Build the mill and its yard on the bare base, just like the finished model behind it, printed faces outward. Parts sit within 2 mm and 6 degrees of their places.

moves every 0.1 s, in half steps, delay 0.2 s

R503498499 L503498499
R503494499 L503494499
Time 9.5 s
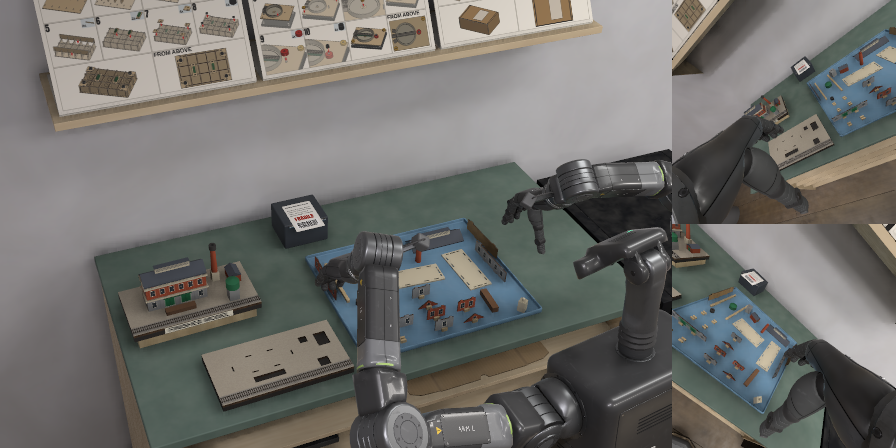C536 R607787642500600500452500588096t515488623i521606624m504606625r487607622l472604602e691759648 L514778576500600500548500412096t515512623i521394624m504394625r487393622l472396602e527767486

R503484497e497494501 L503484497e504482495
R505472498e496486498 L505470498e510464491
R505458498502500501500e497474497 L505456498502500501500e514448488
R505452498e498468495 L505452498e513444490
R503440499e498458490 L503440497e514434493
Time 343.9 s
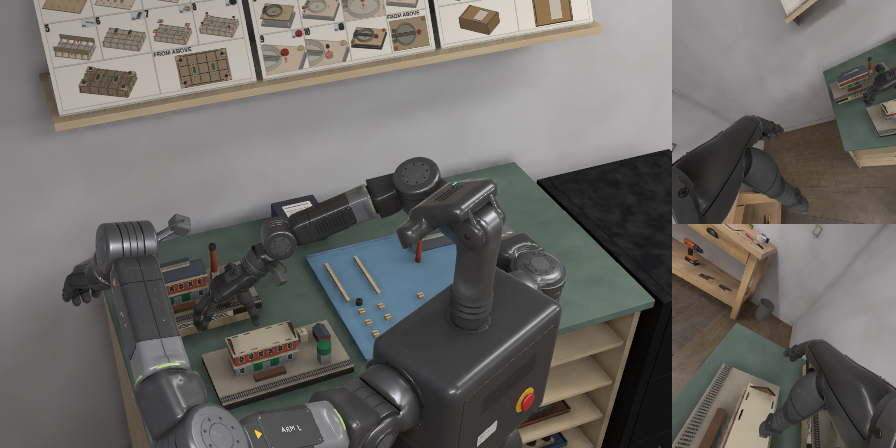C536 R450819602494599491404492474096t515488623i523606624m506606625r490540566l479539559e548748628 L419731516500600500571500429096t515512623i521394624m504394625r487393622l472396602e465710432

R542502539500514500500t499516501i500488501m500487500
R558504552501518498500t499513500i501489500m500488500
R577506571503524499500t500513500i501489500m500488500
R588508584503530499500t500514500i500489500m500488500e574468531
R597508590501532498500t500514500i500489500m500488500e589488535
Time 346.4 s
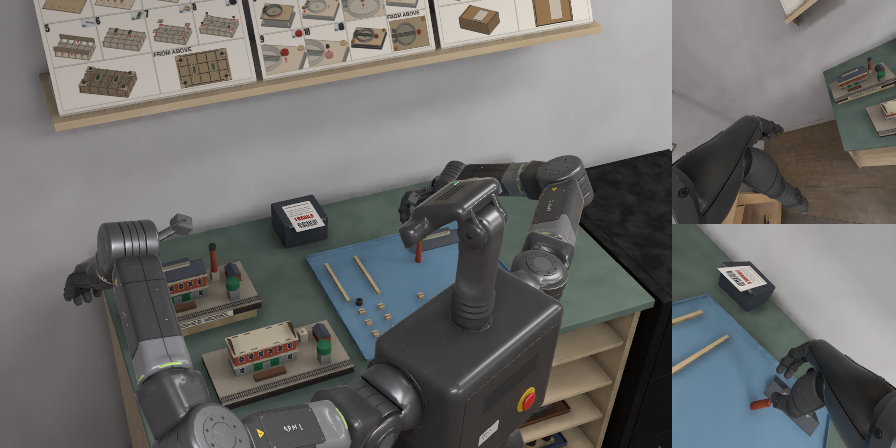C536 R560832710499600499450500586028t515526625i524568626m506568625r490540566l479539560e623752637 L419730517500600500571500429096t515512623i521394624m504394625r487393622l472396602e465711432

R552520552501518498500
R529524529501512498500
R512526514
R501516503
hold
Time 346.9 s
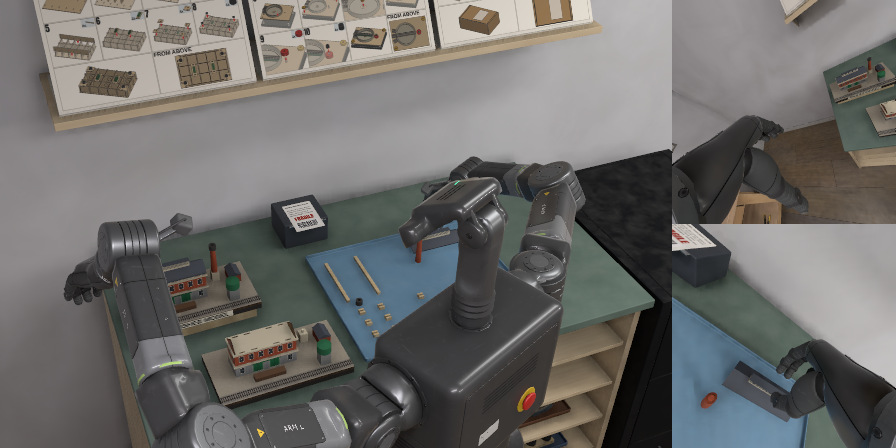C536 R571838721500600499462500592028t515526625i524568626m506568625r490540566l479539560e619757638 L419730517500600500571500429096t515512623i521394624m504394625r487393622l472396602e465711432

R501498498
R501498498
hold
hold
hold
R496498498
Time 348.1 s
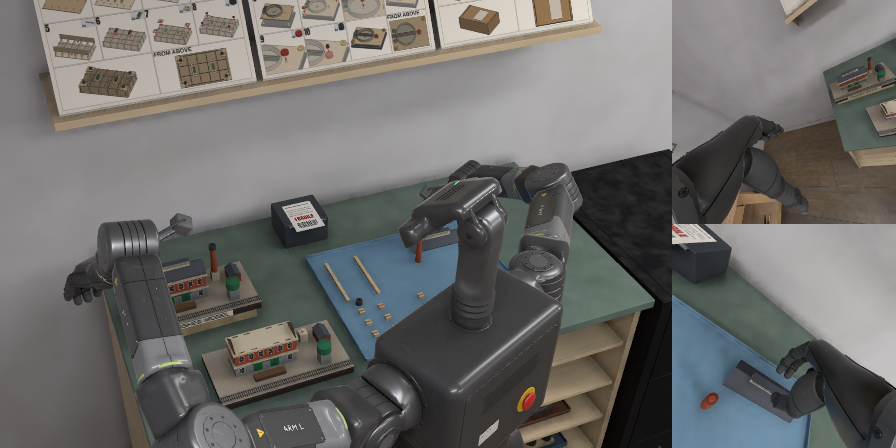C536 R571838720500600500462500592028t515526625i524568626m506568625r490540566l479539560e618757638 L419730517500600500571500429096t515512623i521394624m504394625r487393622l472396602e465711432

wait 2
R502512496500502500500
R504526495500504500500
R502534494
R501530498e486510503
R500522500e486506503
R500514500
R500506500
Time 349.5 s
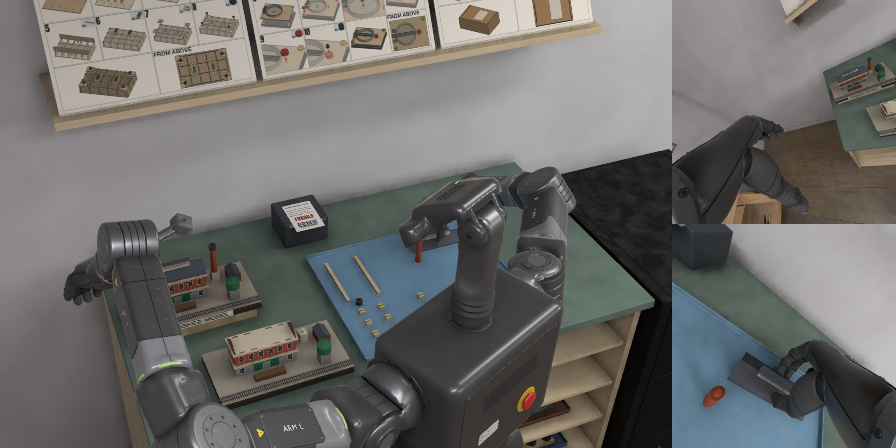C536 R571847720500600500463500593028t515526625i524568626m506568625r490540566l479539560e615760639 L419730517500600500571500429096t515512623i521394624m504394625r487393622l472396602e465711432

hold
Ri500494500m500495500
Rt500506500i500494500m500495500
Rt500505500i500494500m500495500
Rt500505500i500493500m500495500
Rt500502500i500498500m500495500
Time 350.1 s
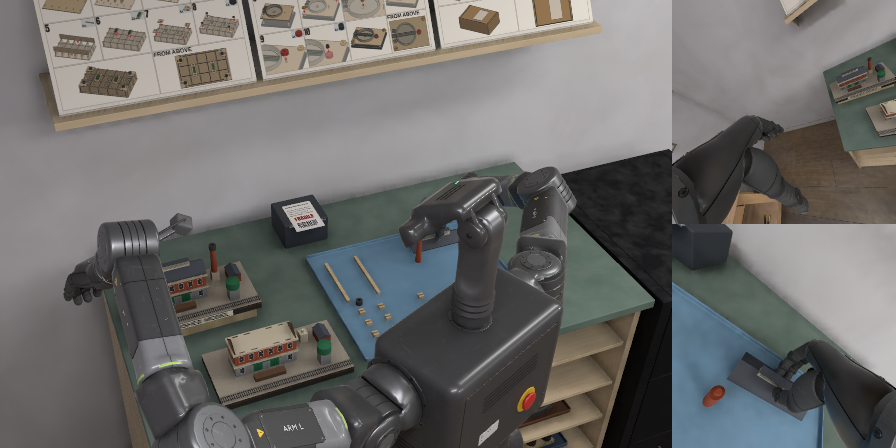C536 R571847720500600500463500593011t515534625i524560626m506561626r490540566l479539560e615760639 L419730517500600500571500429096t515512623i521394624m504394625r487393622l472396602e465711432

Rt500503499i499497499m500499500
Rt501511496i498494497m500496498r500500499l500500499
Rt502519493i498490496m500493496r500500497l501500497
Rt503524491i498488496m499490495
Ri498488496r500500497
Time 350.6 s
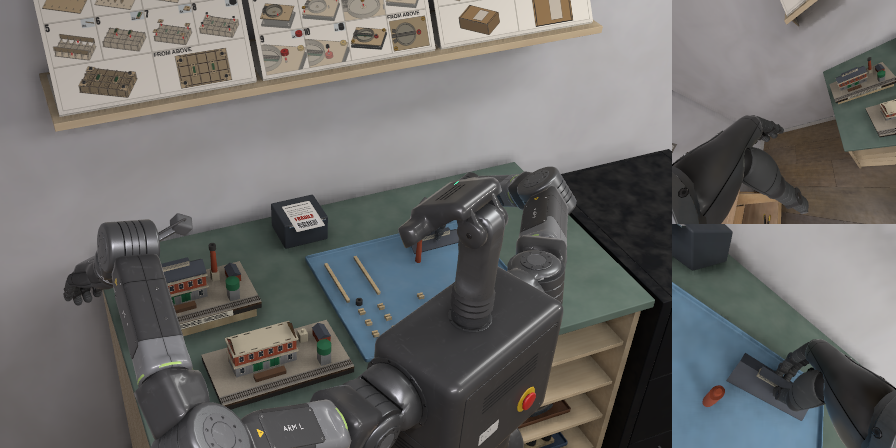C536 R571847720500600500463500593007t515536625i524558626m507558625r490540565l479539559e615760639 L419730517500600500571500429096t515512623i521394624m504394625r487393622l472396602e465711432

R498494499r500500497l501500497
R498490499
R500484500r500500497
R501476498r500500497l500500498
R501468498
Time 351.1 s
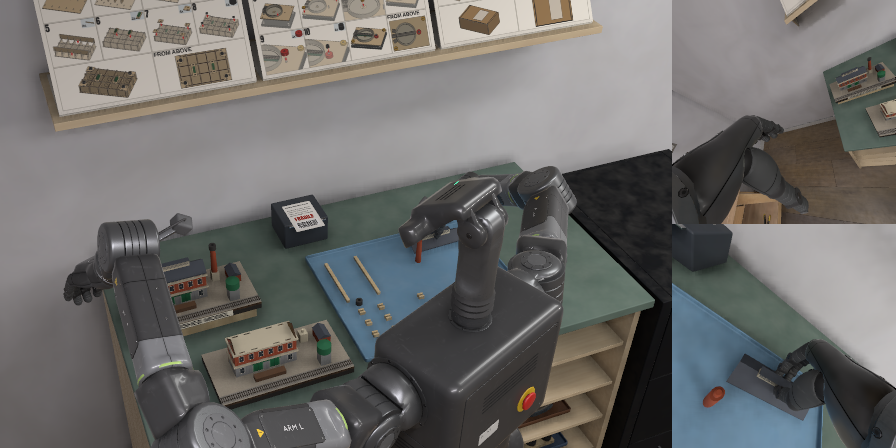C536 R571846720500600500463500593007t515536625i524557626m506558625r491540560l480539555e616759639 L419730517500600500571500429096t515512623i521394624m504394625r487393622l472396602e465711432

R499466497
R500472500r499501498l500501498
R498484499
hold
hold
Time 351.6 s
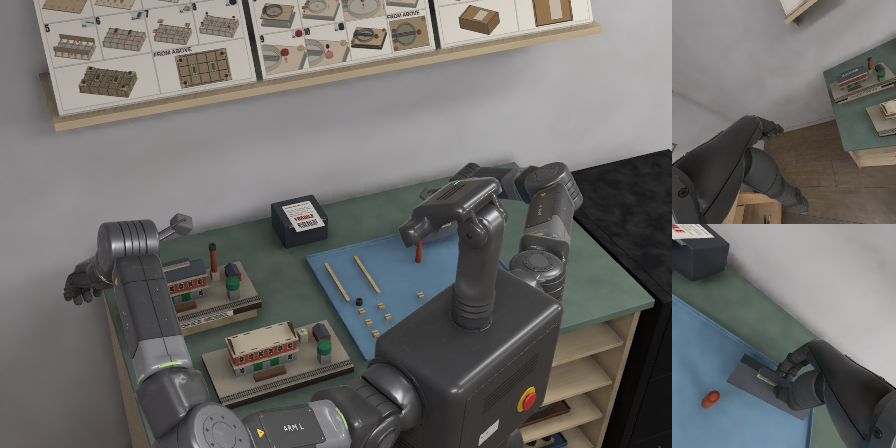C536 R571839720500600500463500593007t515536625i524557626m506558625r490541557l479540552e618756638 L419730517500600500571500429096t515512623i521394624m504394625r487393622l472396602e465711432

Rr500502499l500501499
R501498498l501499502
hold
hold
Rl501499502
Rl501499501
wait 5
R495484496
R491468490
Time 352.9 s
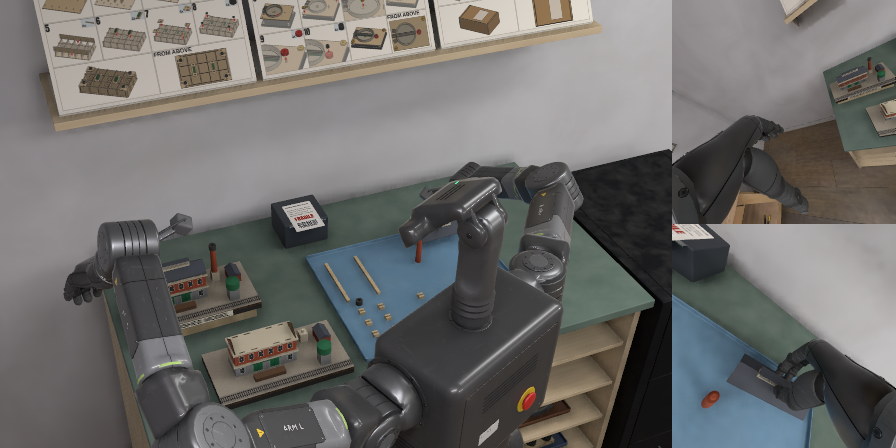C536 R571839720500600500463500593007t515536625i524557626m506558625r490542556l479539554e618756638 L419730517500600500571500429096t515512623i521394624m504394625r487393622l472396602e465711432

R485448483
R480436474
R466440462
R452454448
R433472427
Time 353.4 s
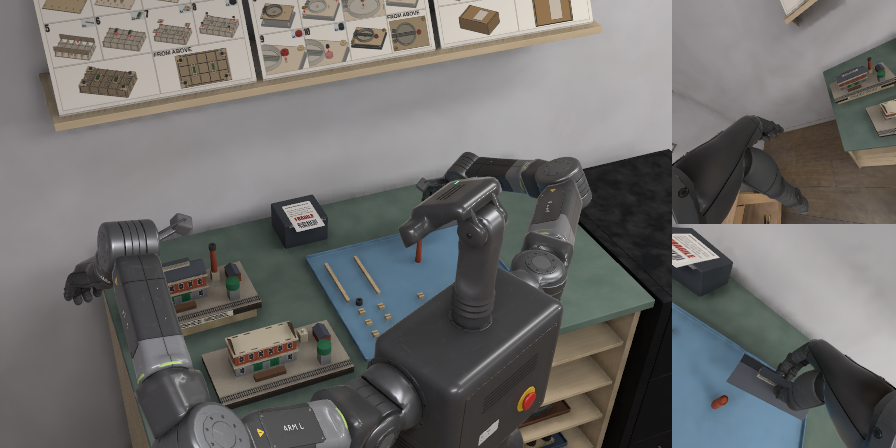C536 R567828715500600500464500593007t515536625i524557626m506558625r490542556l479539554e624751637 L419730517500600500571500429096t515512623i521394624m504394625r487393622l472396602e465711432

R418480412
R408484403
R408486403
R407486401
R409486401e453488515
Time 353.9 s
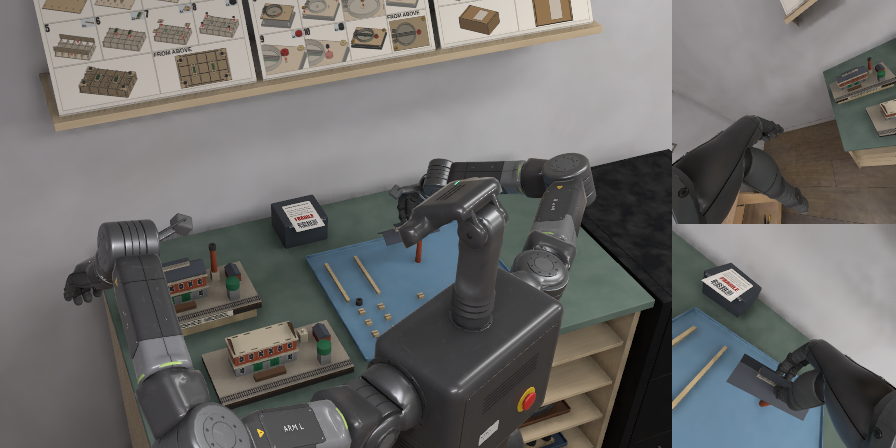C536 R547823694500600500463500593007t515536625i524557626m506558625r490542556l479539554e623749637 L419730517500600500571500429096t515512623i521394624m504394625r487393622l472396602e465711432

R409486401e441484517
R409486401e435486516
R410486400499500502500e427492515
R411488402e421492513
R410486404e406488508
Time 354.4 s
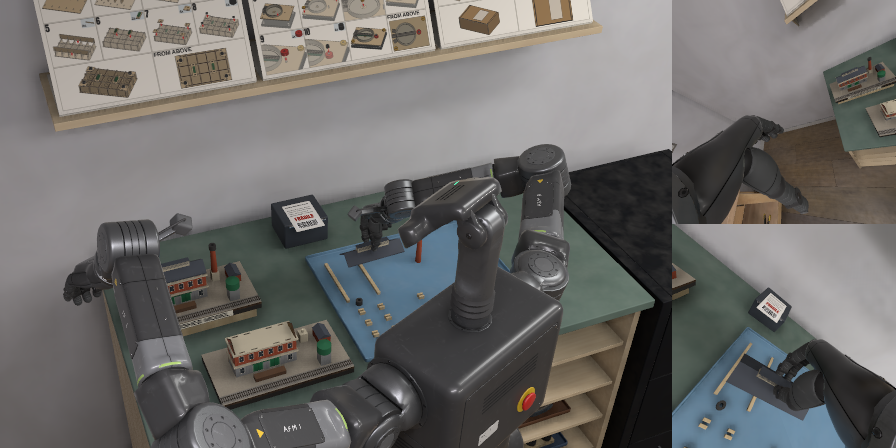C536 R523819668499600500464500593007t515536625i524557626m506558625r490542556l479539554e608747641 L419730517500600500571500429096t515512623i521394624m504394625r487393622l472396602e465710432

R409486401e399486503
R410486400e395492497
R411484402e394492490
R411488402497500501500e390492483
R412490405
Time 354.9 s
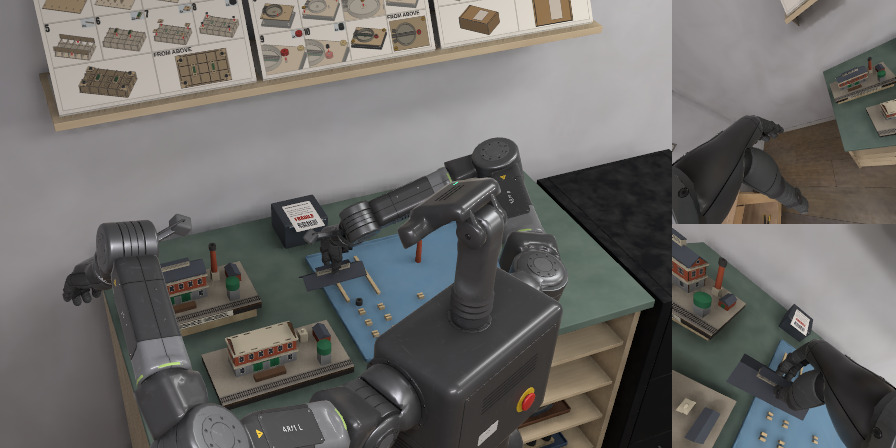C536 R500816643499600500464500593007t515536625i524557626m506558625r490542556l479539554e583744641 L419730516500600500571500429096t515512623i521394624m504394625r487393622l472396602e465711432

R411492400
R413494403e390506458
R417496409e393502449
R425498419
R441510432
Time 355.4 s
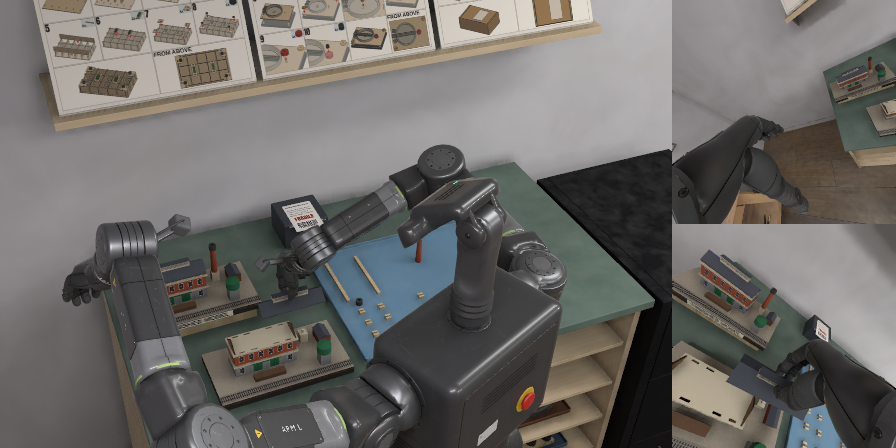C536 R477814619499600499464500593007t515536625i524557626m506558625r490542556l479539554e555744631 L419730516500600500571500429096t515512623i521394624m504394625r487393622l472396602e465710432

R453514446
R474528470
R492534488
R503528499
R504520500
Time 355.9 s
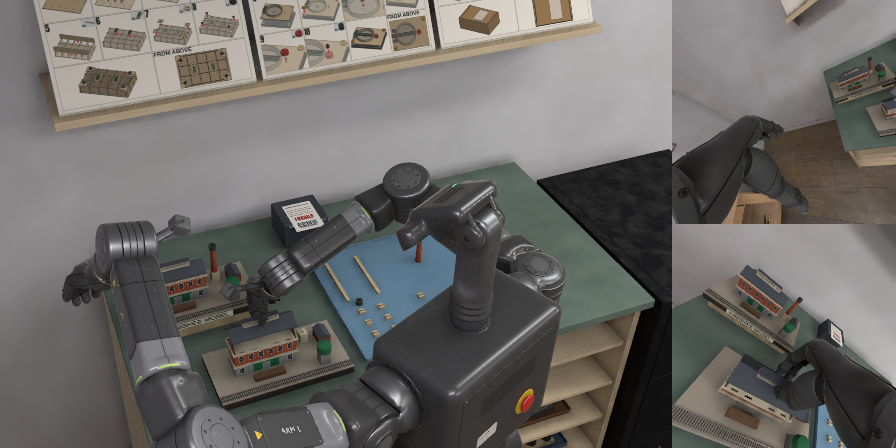C536 R466820607499600499464500593007t515536625i524557626m506558625r490542556l479539554e542749623 L419731516500600500571500429096t515512623i521394624m504394625r487393622l472396602e465711432

R502508501e495498496
hold
hold
hold
hold
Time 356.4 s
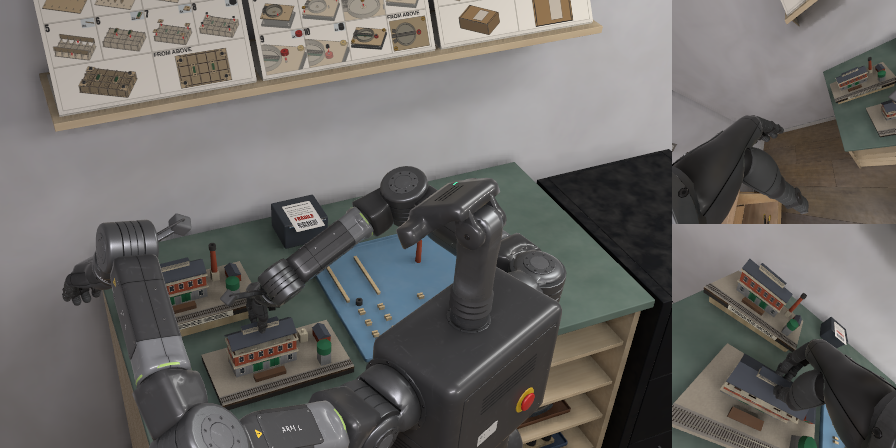C536 R466823607499600499464500593007t515536625i524557626m506558625r490542556l479539554e542750623 L419731516500600500571500429096t515512623i521394624m504394625r487393622l472396602e465710432

hold
hold
R506498500
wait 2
R504496502
hold
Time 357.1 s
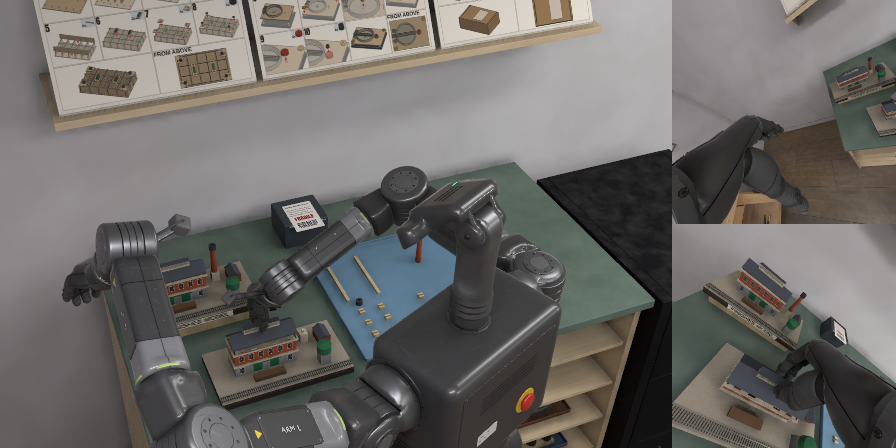C536 R467823607499600499464500593007t515536625i524557626m506558625r490542556l479539554e542750623 L419731516500600500571500429096t515512623i521394624m504394625r487393622l472396602e465710432

hold
R503498499
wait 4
R502502501
R502504501
R503506499
hold
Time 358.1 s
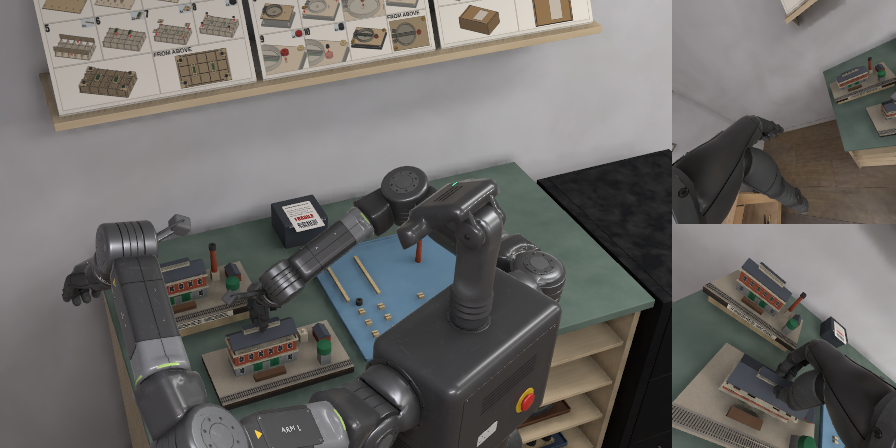C536 R467824608499600499464500593007t515536625i524557626m506558625r490542556l479539554e542751623 L419731516500600500571500429096t515512623i521394624m504394625r487393622l472396602e465710432

R504502500
R504502502
hold
R502502501
R503502499
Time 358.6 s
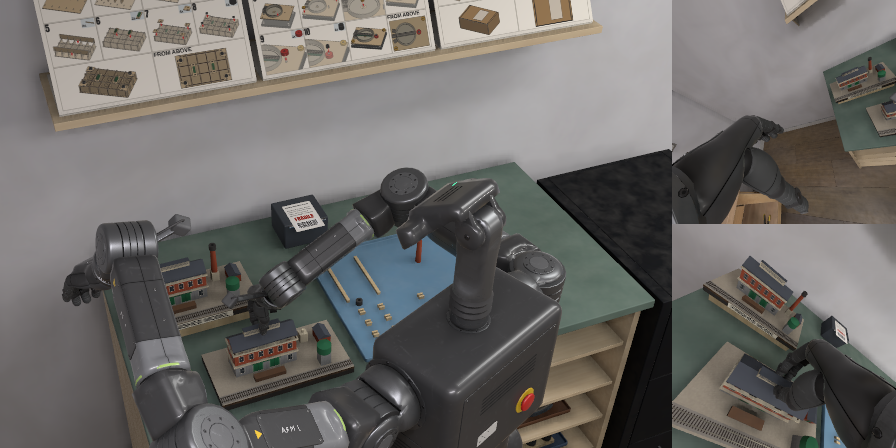C536 R467825608499600499464500593007t515536625i524557626m506558625r490542556l479539554e542751623 L419731516500600500571500429096t515512623i521394624m504394625r487393622l472396602e465710432

R503504499
hold
R504502502
hold
hold
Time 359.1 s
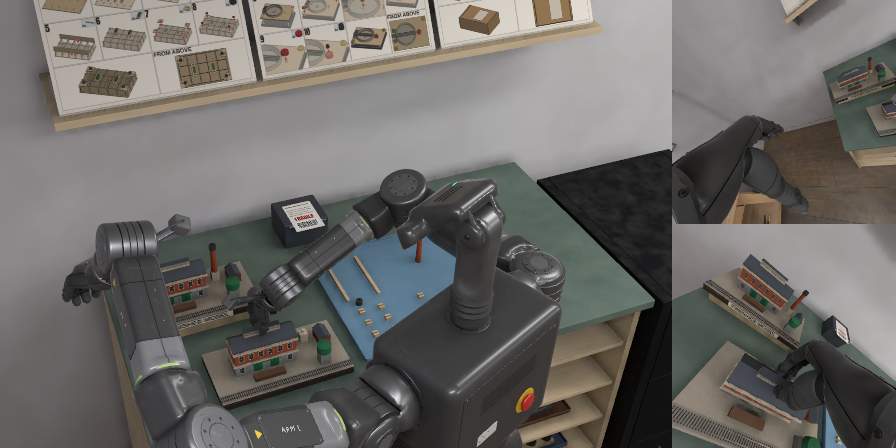C536 R467826607499600499464500593007t515536625i524557626m506558625r490542556l479539554e542752623 L419731516500600500571500429096t515512623i521394624m504394625r487393622l472396602e465710432

R502498501
hold
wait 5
Rt501512496i499494498m500495498l500499500
Rt501500500i500499500m500499500l500500501
Rt500499500i500501500m500501500l500501500
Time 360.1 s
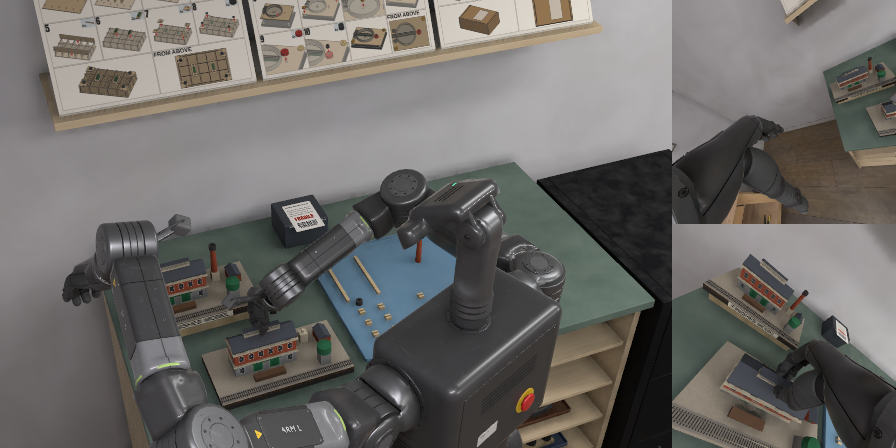C536 R467826608499600499464500593007t515536625i524557626m506558625r490542556l479538554e542752623 L419731516500600500571500429096t515512623i521394624m504394625r487393622l472396602e465710432

Rt500499500i500502500m500502500l500501500
Rt500499500i500503500m500503500
Rt500498500i500503500m500503500
Rt500492500i500508500m500508500r500499504l501500502
Rt500493499m500506499
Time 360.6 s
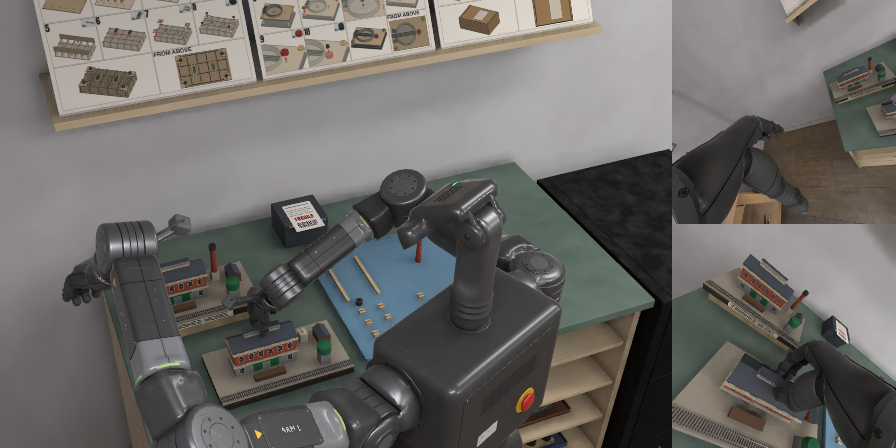C536 R467826608499600499464500593013t515533625i524561626m506561626r490543556l478539554e542752623 L419731516500600500571500429096t515512623i521394624m504394625r487393622l472396602e465710432

Rm500504500r500497504
Ri499501499r500499505l500500502
Rr500499505
Rl500500502
R503492499t500501500l500500502
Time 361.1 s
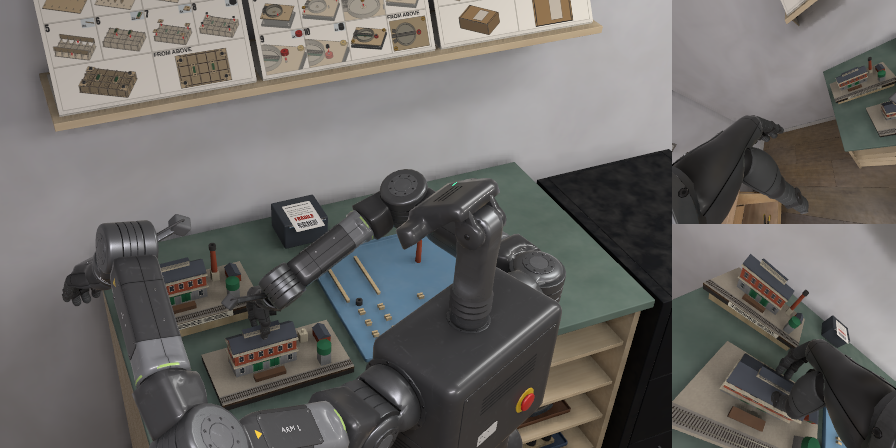C536 R467826608499600499464500593025t515526624i524567625m506567625r490540563l479539557e542752623 L419731516500600500571500429096t515512623i521394624m504394625r487393622l472396602e465710432

R504484500r500500502
R504470500
R502456501l501500501
R502456501
R502474501
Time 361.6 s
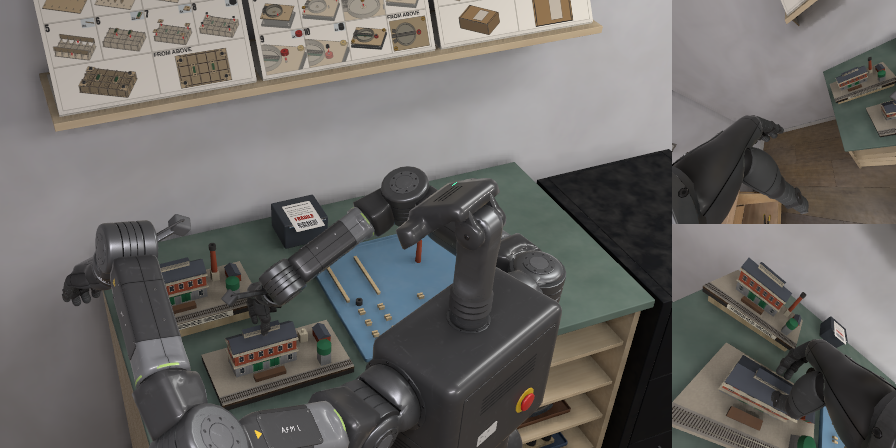C536 R467821607499600499464500593025t515527624i523566625m506567625r490540566l478539559e542749624 L419731516500600500571500429096t515512623i521394624m504394625r487393622l472396602e465710432

hold
hold
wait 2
R513498510t500498500i500502500m500501500
R528500522
R545500543e543492531
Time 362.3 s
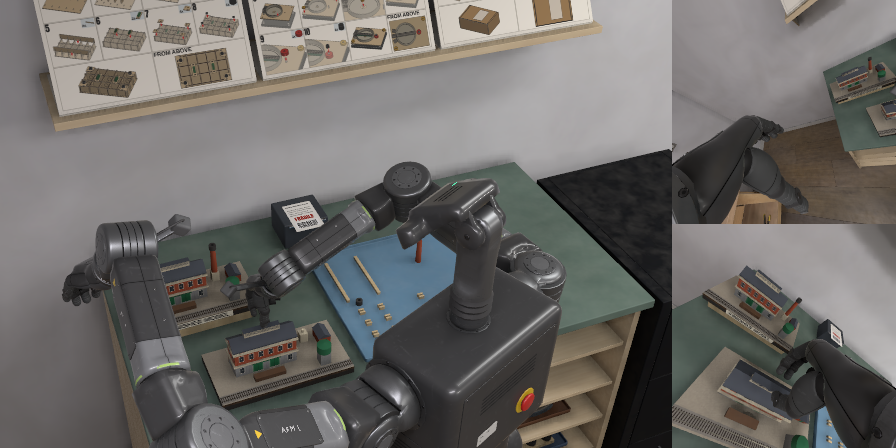C536 R467818608499600499464500593025t515527624i523567625m506567625r490540566l479539559e543748624 L419731516500600500571500429096t515512623i521394624m504394625r487393622l472396602e465710432

R558502554502500501500e554486536
R575502575e577488545
R589504587502500501500e595492548
R599504595e614498549
R601504596502500501500e619494541
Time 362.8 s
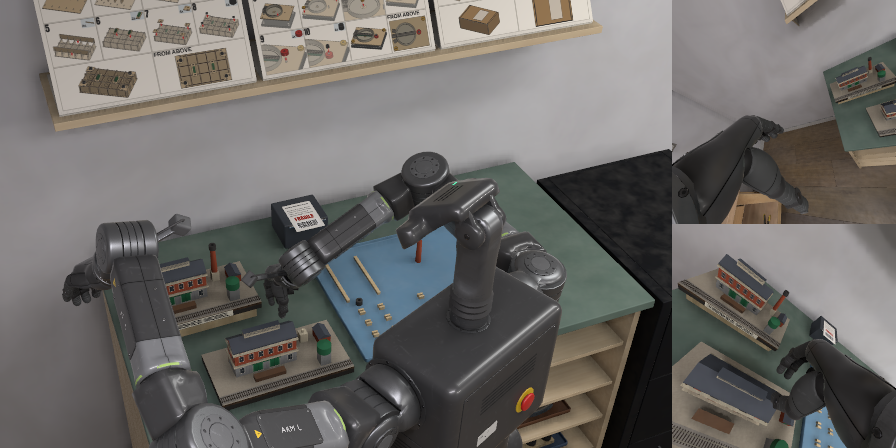C536 R480819621498600500464499593028t515525624i523568625m506568625r490540566l479539559e560746634 L419731516500600500571500429096t515512623i521394624m504394625r487393622l472396602e465711432

R601506596e618494529
R601508596503500499500e621500522
R600502598e620502513
R600504598503500499500e615506505
R600508598e612510497
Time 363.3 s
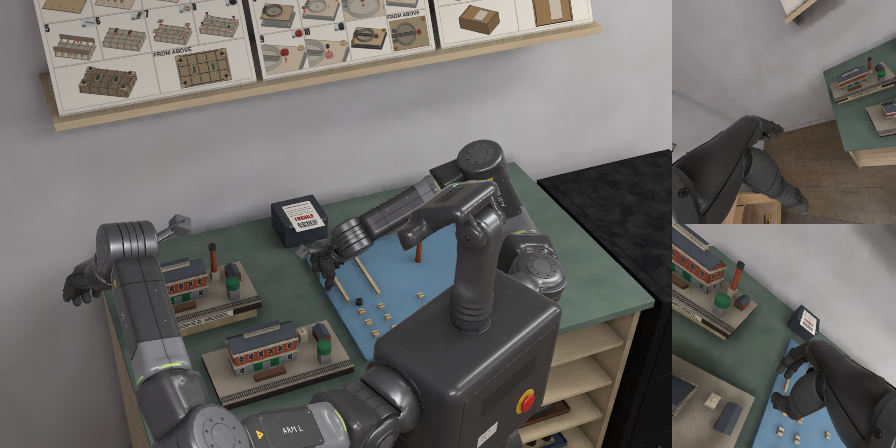C536 R505820646498600502463498593028t515525624i523568625m506568625r490540566l479539559e590745642 L419730516500600500571500429096t515512623i521394624m504394625r487393622l472396602e465711432

R600506598502500501500e609506489
R601506596504500502500e596506483
R599506595
R598504597
R596506596502500501500
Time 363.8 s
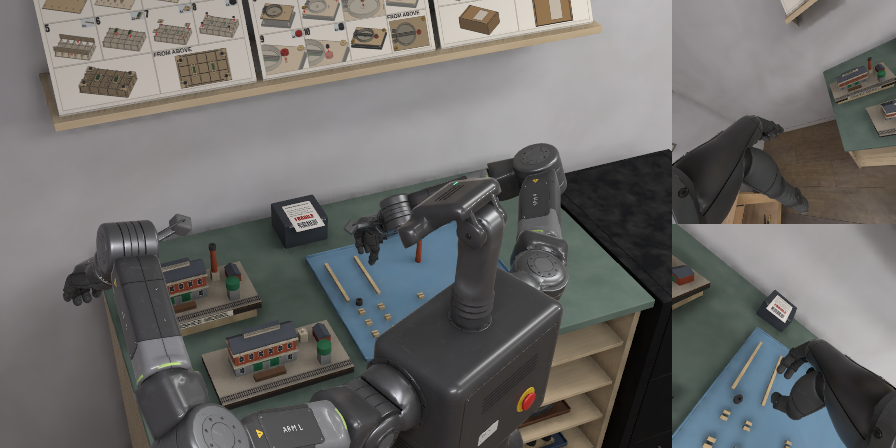C536 R530822671498600504463496593028t515525624i523568625m506568625r490540566l479539559e617747639 L419730517500600500571500429096t515512623i521394624m504394625r487393622l472396602e465710432

R592506590
R583508582
R567512567503500499500e522502488
R554518553e510504496
R533524531e503504499
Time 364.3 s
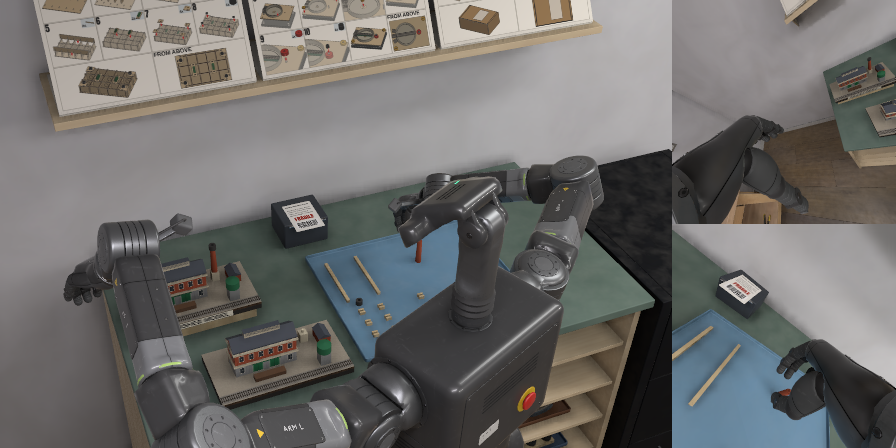C536 R553824694497600504463495593028t515525624i523568625m506568625r490540566l479539559e630750634 L420730517500600500571500429096t515512623i521394624m504394625r487393622l472396602e465711432

R514526512502500501500e499510502
R501518503
hold
hold
hold
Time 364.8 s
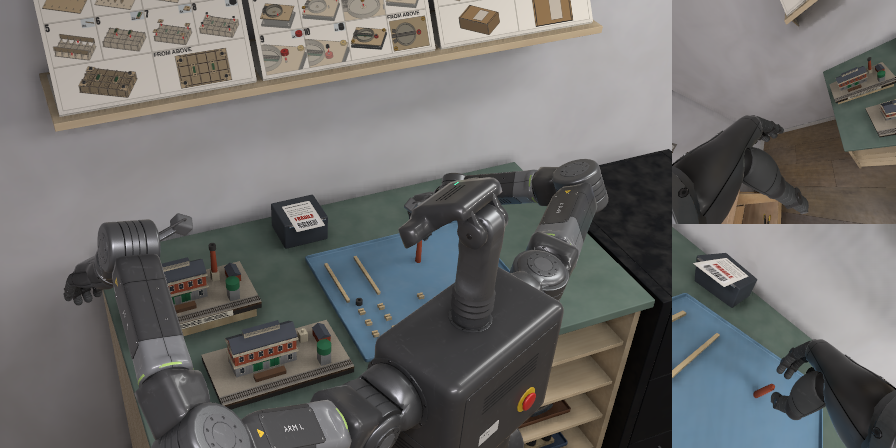C536 R559830699498600506463494593028t515525624i523568625m506568625r490540566l479539559e630752634 L419730517500600500571500429096t515512623i521394624m504394625r487393622l472396602e465711432

hold
hold
R498498499
R496498498
hold
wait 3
